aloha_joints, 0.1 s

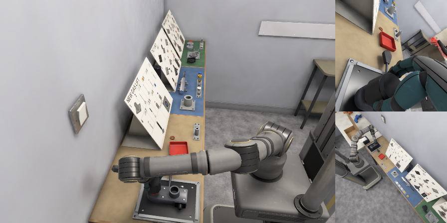R joints -58 66 -63 58 25 106 124, 478 161 99, -1 -1 -100, -48 -88 2, 47, tips 12 7 104, 21 66 106, 5 67 105. Torso joints 450. Base. Camera 371 668 807, 9 -79 -61, -99 -12 1
[-1.004, 1.149, -1.108, 1.004, 0.434, 1.845, 2.168, 0.59, 0.012, 0.007, 0.104, 0.021, 0.066, 0.106, 0.005, 0.067, 0.105, 0.450, 0.000, 0.000, 0.000]

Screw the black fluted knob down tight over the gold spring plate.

[-1.016, 1.146, -1.109, 1.022, 0.427, 1.828, 2.154, 0.42, 0.011, 0.006, 0.104, 0.021, 0.067, 0.106, 0.005, 0.068, 0.105, 0.450, 0.000, 0.000, 0.000]
